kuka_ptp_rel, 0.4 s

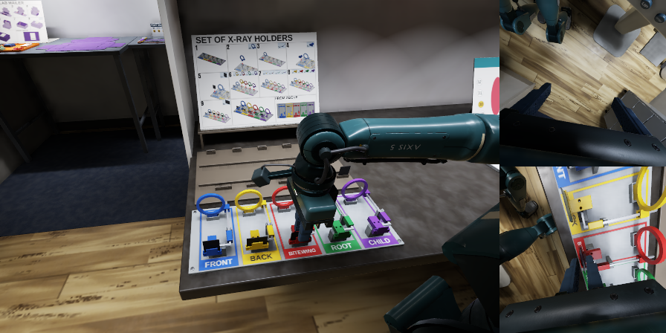R joints 91 75 -93 134 -92 88 -10, 320 -279 77, 0 0 -100, 93 -36 0, 14. L joints 25 112 -4 125 119 -96 31, 285 379 242, 0 0 -100, 0 100 0, 110. Torso joints 277. Base. Head -29 37. Camera 105 -42 464, 70 -39 -60, -48 -87 0

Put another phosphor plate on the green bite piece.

R: PTP_REL {A1 1.19, A2 0.02, A3 1.24, A4 -0.15, A5 1.87, A6 1.51, A7 0.80}
R: GRIP(16.1)
